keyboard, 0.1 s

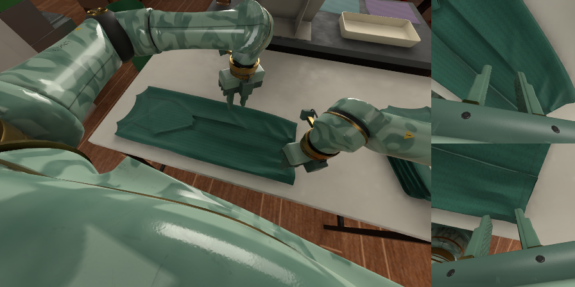R 222 415 132, 1 100 -1, 98 0 21, 34. L 68 365 323, 0 100 0, 95 0 32, 35. Base. Head 24 64. Camera 487, 0 90 44, 100 0 0

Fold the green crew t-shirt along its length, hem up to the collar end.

R> d1 f1 s1 e2 L> d18 f4 e3
